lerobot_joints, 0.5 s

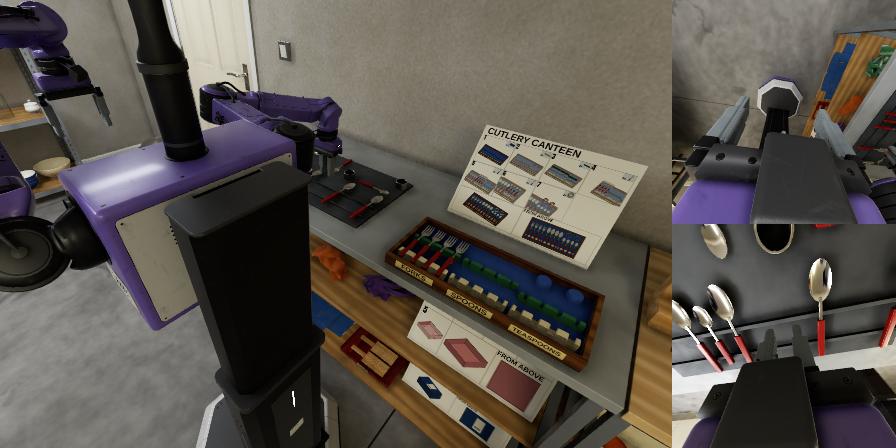R joints 98 -7 -81 123 115 -94 3, 244 -551 940, -1 0 -100, -100 -1 1, 25. L joints 146 2 41 71 8 -101 69, 523 39 1182, 0 0 -100, 0 -100 0, 94. Torso joints 758. Base. Camera -465 210 1486, 52 -60 -60, -74 -67 3
{"right_j1.pos": 98.5, "right_j2.pos": -6.7, "right_j3.pos": -81.0, "right_j4.pos": 122.6, "right_j5.pos": 114.6, "right_j6.pos": -94.0, "right_j7.pos": 2.6, "right_grip.pos": 26, "left_j1.pos": 145.9, "left_j2.pos": 1.9, "left_j3.pos": 41.3, "left_j4.pos": 70.9, "left_j5.pos": 7.9, "left_j6.pos": -100.6, "left_j7.pos": 69.1, "left_grip.pos": 100, "t1.pos": 758.2, "forward.pos": 0.0, "left.pos": 0.0, "turn_left.pos": 0.0}

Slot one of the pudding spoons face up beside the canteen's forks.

{"right_j1.pos": 99.7, "right_j2.pos": -15.6, "right_j3.pos": -76.7, "right_j4.pos": 107.3, "right_j5.pos": 111.2, "right_j6.pos": -92.4, "right_j7.pos": 26.8, "right_grip.pos": 26, "left_j1.pos": 145.8, "left_j2.pos": 1.9, "left_j3.pos": 41.3, "left_j4.pos": 71.0, "left_j5.pos": 7.9, "left_j6.pos": -100.6, "left_j7.pos": 69.1, "left_grip.pos": 100, "t1.pos": 758.3, "forward.pos": -0.2, "left.pos": 0.0, "turn_left.pos": 0.0}
